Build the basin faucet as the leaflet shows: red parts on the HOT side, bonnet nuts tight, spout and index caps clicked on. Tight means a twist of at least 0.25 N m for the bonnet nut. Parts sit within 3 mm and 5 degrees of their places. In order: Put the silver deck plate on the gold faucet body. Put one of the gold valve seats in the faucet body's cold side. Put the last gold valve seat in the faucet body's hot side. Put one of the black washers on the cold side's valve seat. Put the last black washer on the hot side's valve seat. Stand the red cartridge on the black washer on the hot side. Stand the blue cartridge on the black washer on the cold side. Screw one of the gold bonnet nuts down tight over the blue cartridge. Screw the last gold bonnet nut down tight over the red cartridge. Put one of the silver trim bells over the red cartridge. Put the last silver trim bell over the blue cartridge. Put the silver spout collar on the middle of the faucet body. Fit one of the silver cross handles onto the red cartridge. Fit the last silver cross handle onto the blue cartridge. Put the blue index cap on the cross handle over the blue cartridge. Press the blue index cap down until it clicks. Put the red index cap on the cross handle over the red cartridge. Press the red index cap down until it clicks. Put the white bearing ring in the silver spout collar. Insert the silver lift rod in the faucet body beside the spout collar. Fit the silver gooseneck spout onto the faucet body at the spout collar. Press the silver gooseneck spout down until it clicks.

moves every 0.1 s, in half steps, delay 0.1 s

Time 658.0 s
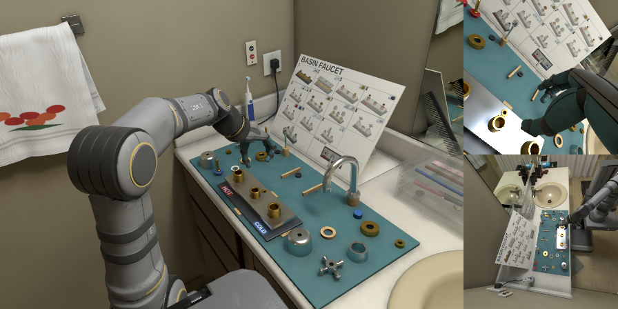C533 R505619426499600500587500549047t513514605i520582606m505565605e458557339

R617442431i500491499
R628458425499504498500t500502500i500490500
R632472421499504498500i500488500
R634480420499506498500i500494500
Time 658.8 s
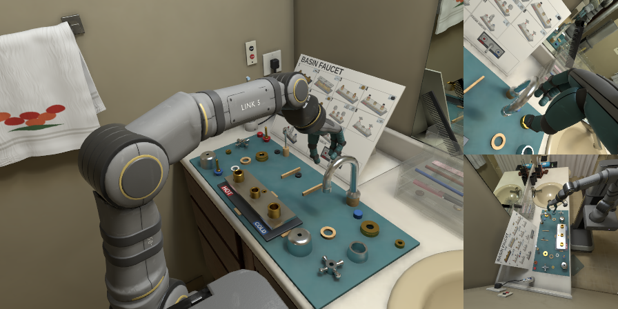C533 R543608403499600500589501545028t513521604i520564605m506559605e462557337

R636508419501506497500t500497500
R634518420m500501500
R632532421499504498500
R621552429499504498500e579532530
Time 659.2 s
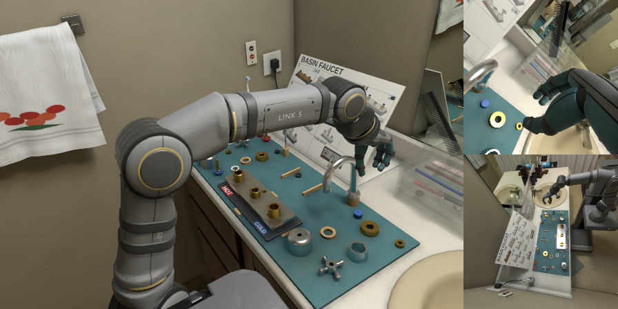C533 R564609391499600501591501542030t513518604i520560605m505561605e469559344

R596580442
R567602460
R537612476
R517612489
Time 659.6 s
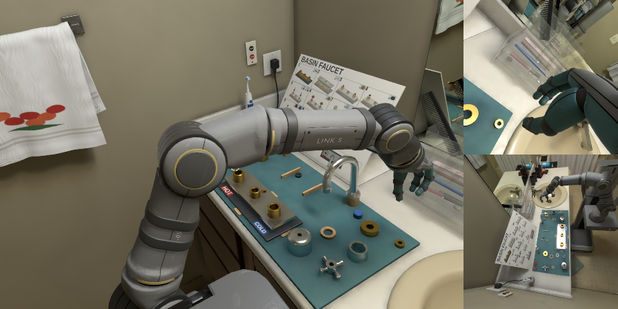C533 R579621382499600500591500541030t513518604i520560605m505561605e480564348

R504610498
R500604500
R498598501
R497580499
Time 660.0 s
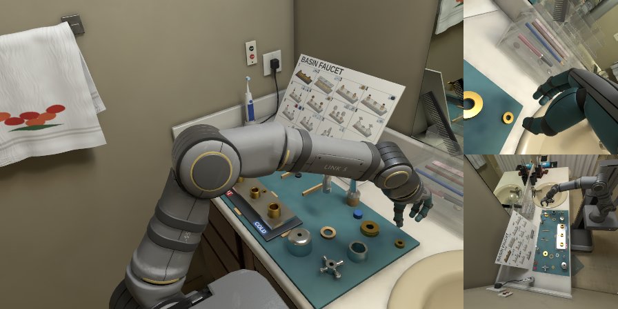C533 R580638381500600500591500541030t513518604i520560605m505561605e485566349

R498552501
hold
hold
hold
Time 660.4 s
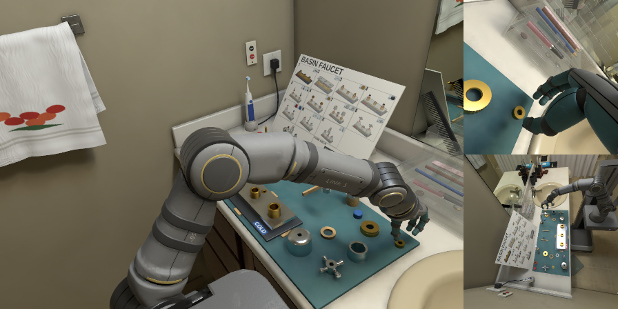C533 R580647381500600500591500541030t513518604i520560605m505561605e487568350

hold
hold
hold
R496498502
R497498504
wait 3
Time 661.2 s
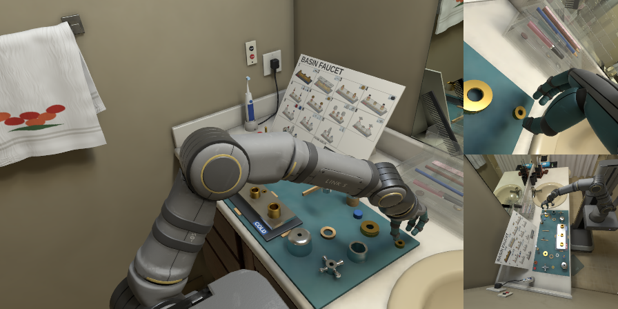C533 R580647381500600500591500541030t513518604i520560605m505561605e487568350

R497514506
R494530510
R494542510
R497544506
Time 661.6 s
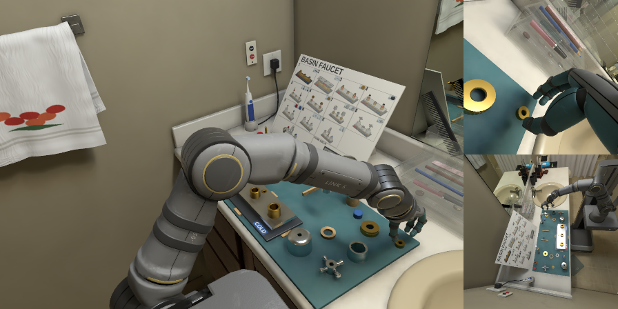C533 R580649382500600500591500541030t513518604i520560605m505561605e488569351

R497532504
R498518501500502500500
hold
R498502501
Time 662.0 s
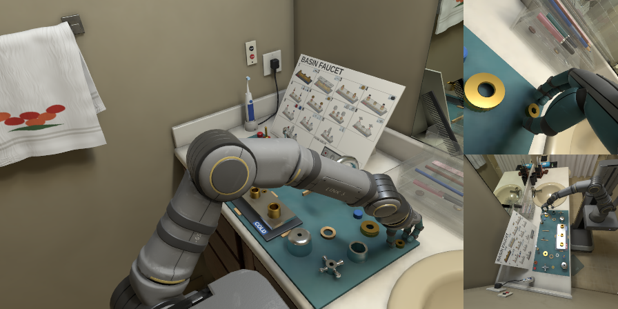C533 R579654383500600500591500541030t513518604i520560605m505561605e490570351

hold
hold
Rt500505500i500495500m500495500
hold
Ri500495500m500495500
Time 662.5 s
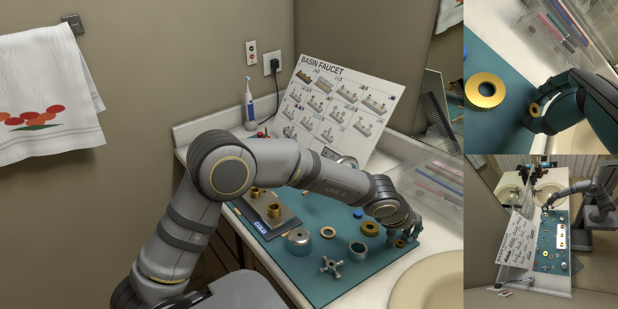C533 R579654383500600500592500540026t513520604i520558605m505558605e490570352

Rt500504500i500495500m500495500
Rt500504500i500495500m500495500
Ri500495500m500495500
Rt500499500i500495500m500499500
